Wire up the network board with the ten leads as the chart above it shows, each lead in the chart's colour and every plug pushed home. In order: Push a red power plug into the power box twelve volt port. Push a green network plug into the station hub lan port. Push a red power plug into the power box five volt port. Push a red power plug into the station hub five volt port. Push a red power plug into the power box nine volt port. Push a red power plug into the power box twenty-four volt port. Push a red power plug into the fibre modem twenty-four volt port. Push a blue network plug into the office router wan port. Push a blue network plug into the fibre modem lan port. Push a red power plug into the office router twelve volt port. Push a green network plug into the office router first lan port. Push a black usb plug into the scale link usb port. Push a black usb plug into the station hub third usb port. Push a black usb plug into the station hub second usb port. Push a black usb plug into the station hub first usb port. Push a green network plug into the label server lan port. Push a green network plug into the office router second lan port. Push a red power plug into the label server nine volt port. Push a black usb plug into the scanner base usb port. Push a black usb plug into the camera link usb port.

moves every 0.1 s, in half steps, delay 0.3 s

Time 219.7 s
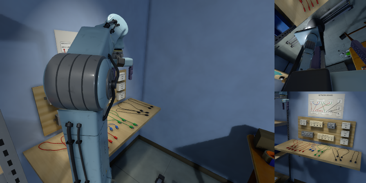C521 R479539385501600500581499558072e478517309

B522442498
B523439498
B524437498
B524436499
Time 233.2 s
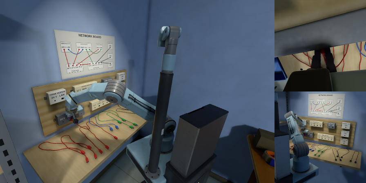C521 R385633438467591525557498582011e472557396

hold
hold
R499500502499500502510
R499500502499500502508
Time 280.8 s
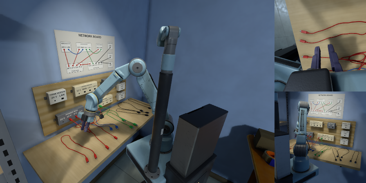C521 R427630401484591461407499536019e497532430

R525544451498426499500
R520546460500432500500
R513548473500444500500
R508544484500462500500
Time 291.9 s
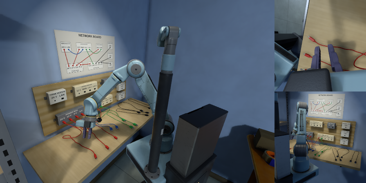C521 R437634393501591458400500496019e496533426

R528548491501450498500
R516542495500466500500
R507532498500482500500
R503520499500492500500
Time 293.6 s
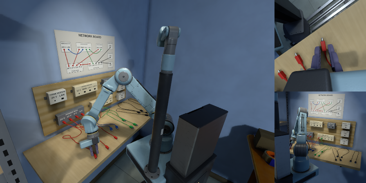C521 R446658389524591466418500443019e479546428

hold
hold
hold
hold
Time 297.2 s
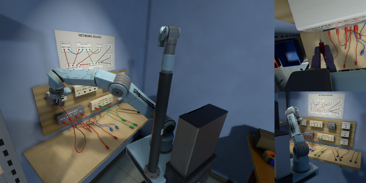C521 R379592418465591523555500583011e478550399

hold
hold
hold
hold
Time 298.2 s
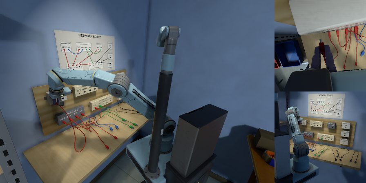C521 R378592418465591523555500583011e478550399

R503496511
R501496509
R497496508
R496498507
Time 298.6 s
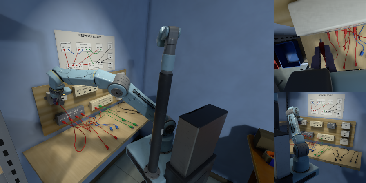C521 R379591420465590524556500583011e478549400

R494500506
R492498506
R492498506
R492500506
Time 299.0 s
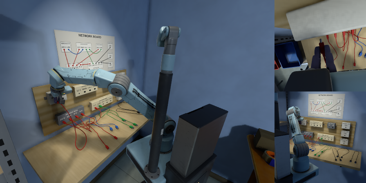C521 R378591421465590524556500583011e477550401

R492500506
R489498509
R489500509501500503500
R489498509
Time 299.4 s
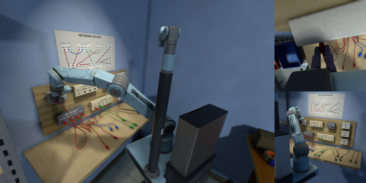C521 R377590422465591524556500583011e475552402

R486498510501500503500
R483498513
R483500513
R493498508
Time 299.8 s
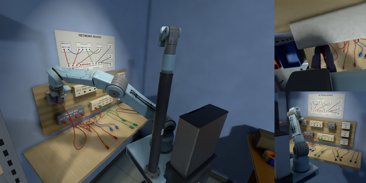C521 R376590423466591523556500583011e474553403

R496498505
R499498502
R503498499
hold
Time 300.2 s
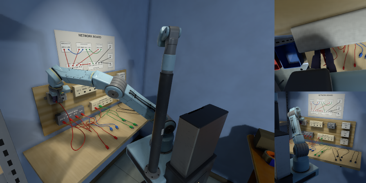C521 R375591423466591523556500583011e474553403

hold
R504498501500500500510
R502498501500500500508
hold
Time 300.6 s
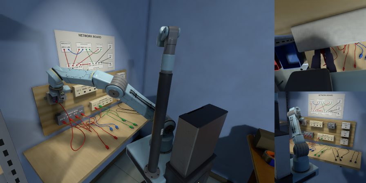C521 R375591423464590524556500583011e474553403

hold
hold
R500498500
R501496498
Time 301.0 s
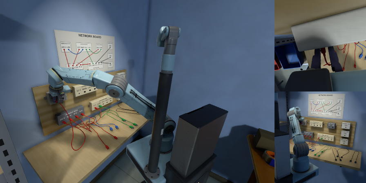C521 R375590423464590524556500583019e475553403

R506492494
R519484487500498500500
R546478477500490500500e550454477
R568478472500478500500
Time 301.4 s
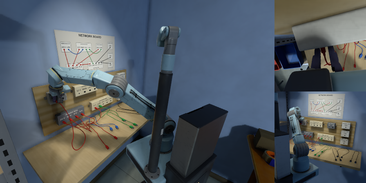C521 R376589423464590524556500583019e475552402

R578490480500460500500
R579508491500446500504
R578522501500440500500
R578530507500438500500
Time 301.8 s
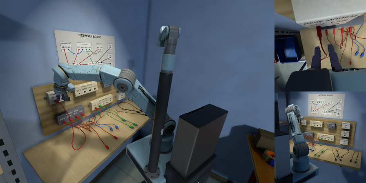C521 R389586418461590517541500591019e490539400

R575536516500436500500
R571538520500438500500
R568542523500438500500
R563542527500438500500
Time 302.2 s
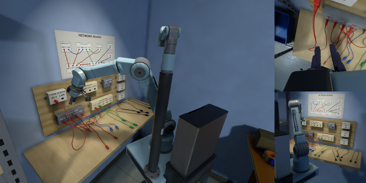C521 R405592420457590498495500600023e507527412

R560544528500440500500
R558546530500440500500
R559548532500438500500
R558550536500438500500
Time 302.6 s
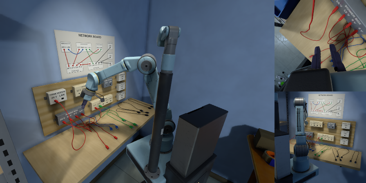C521 R420601425463590479450500587023e514523423

R556552535502438501500e484510528
R555554537502436501500
R554556539500434500500
R554556541500436500500
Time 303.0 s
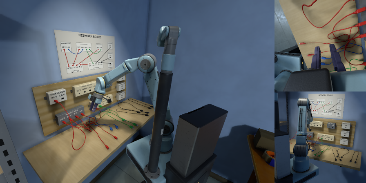C521 R433613433476590464416500555023e512524430

R552560540500438500500
R548560539500438500500
R546562540500436500500
R544564540502438501500
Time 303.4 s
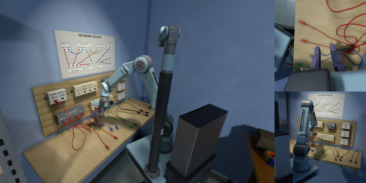C521 R445625442496590458400500509023e507528439

R537564534503444499500e472528547
R530562529501450498500e477532556
R522554524500464500500e483530551
R513544513500478500500e487524540
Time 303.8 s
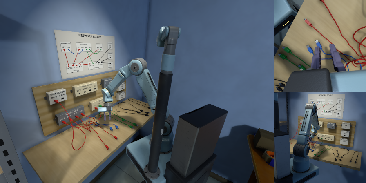C521 R454639450516591461407500463023e500534449

R506528506500488500500e492516529
R501514503e498508518
R500506500e499504508
R500502500502500501500
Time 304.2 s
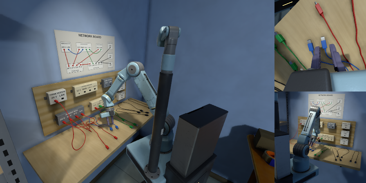C521 R457649454523590464416500445023e497540458

hold
hold
R500504500
R500512500e499510516
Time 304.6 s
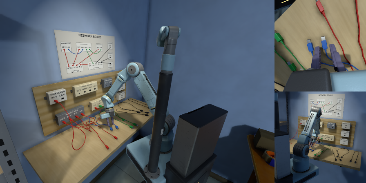C521 R457650454523591465416500445023e497540459

R500526500e497518528
R499534502e491524533
R500534500e491522528
R502528501e492518523
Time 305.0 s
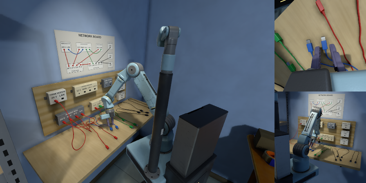C521 R457653454523591465416500445023e496542462

R500516500e496512518
R500508500500500500477e500508513
hold
hold
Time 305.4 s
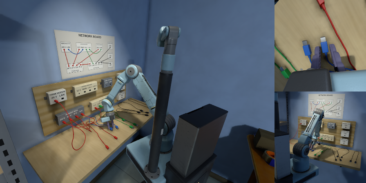C521 R458659454523591465416500445023e494546467

R500500500
hold
hold
hold
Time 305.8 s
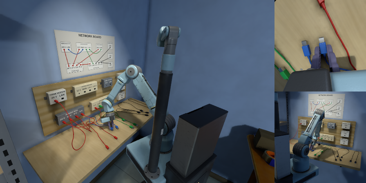C521 R457659454523591465416500445015e495547468

hold
R500490500500502500500
R499478497500508500500e519490506
R496456494500526500500e536478506
R491438495498546499500e547462491
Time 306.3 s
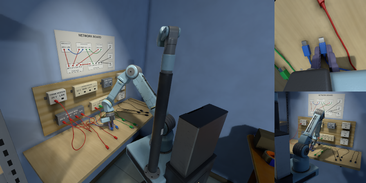C521 R457658454523591465416500446015e495546468

R488428492498560499500
R485428489500568500500
R481430487500570500500
R478430489498570499500
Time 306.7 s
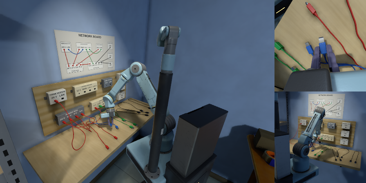C521 R456646452511591459403500474015e505539466

R474432489498570499500
R472432491500572500500
R472434491499570502500
R469434492499570502500
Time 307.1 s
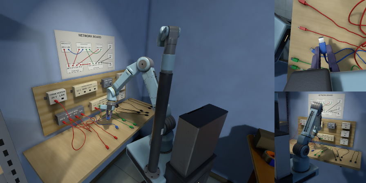C521 R451630450488590459404501528015e515529455

R465436492500570500500
R461436496500570500500
R462444500500564500500
R464450501500560500500
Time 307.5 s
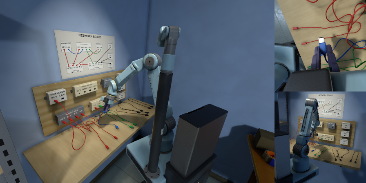C521 R444616448468590471433500574015e524522441

R463454503500558500500
R463458504500556500500
R461462508500554500500
R458468511500552500500
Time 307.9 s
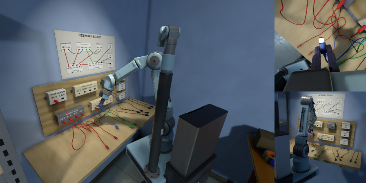C521 R436604448458590488473500596015e527520433

R455470515500554500500
R454472518500556500500
R450476523500558500500
R444480528500556500500
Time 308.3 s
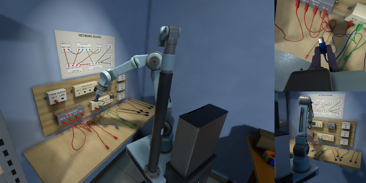C521 R426596451457590506514500599015e523521431

R444490530500542500500
R448494529500528500500e444522496
R460498525500514500500e456520498
R472500516
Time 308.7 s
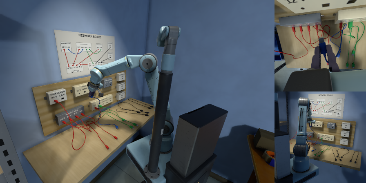C521 R415592456462590522550500587015e512524429

R485500512
R494500506
hold
hold
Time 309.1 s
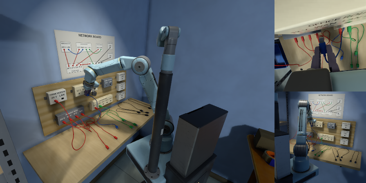C521 R408592460464590524555500583015e505528430

R500500500
R501498503
R503498505
R502496507
R501496509499502502500
R501496509
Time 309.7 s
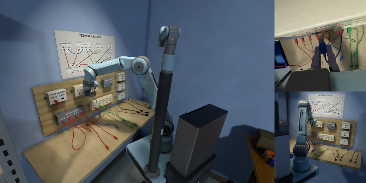C521 R408592461464590524555500583015e505528430

R503494509
R499496508
R497498508
R496498507
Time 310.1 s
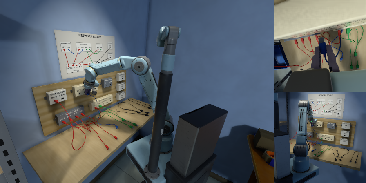C521 R408591463463590524556501583015e505528431

R494498506
R492500506
R492500506
R492500506
